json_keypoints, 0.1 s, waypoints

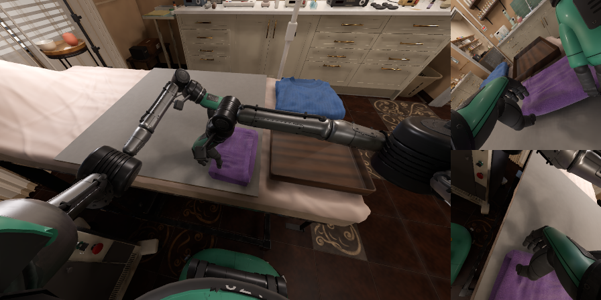R 418 121 826, -7 -22 -97, 27 94 -23, 43, tips 15 18 124, 21 76 125, 4 76 125, -13 77 122, -27 79 110. L 592 106 842, 0 -22 -97, -4 97 -22, 43, tips 15 -18 124, 21 -76 126, 4 -76 125, -13 -77 122, -28 -79 109. Base. Head 10 42. Camera 154 15 1249, 61 13 -78, 17 -98 -3
{"right": {"points": [425.6, 148.1, 942.5, 409.3, 91.7, 833.2, 426.1, 150.8, 818.4], "thumb": [14.7, 17.7, 124.3], "index": [20.9, 76.2, 125.5], "middle": [3.8, 75.8, 125.3], "ring": [-12.7, 76.5, 121.5], "little": [-27.4, 78.5, 109.6]}, "left": {"points": [591.1, 132.4, 959.0, 590.4, 136.1, 835.0, 592.7, 74.9, 849.1], "thumb": [14.8, -18.1, 124.2], "index": [20.9, -75.9, 125.5], "middle": [3.9, -76.0, 125.4], "ring": [-12.9, -76.6, 121.8], "little": [-27.5, -78.6, 109.2]}, "base": [0.0, 0.0, 0.000], "head": [0.175, 0.734]}

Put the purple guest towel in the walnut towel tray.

{"right": {"points": [426.0, 147.9, 943.3, 409.6, 91.1, 834.1, 426.6, 150.9, 819.1], "thumb": [14.8, 17.9, 124.3], "index": [20.9, 76.1, 125.5], "middle": [3.7, 75.7, 125.3], "ring": [-12.7, 75.8, 121.5], "little": [-27.3, 77.8, 109.6]}, "left": {"points": [590.7, 149.1, 943.2, 589.8, 145.7, 819.1, 592.1, 85.1, 836.8], "thumb": [15.0, -18.3, 124.2], "index": [21.0, -76.6, 125.5], "middle": [3.9, -76.3, 125.2], "ring": [-12.9, -76.7, 121.8], "little": [-27.5, -78.8, 109.1]}, "head": [0.184, 0.735]}
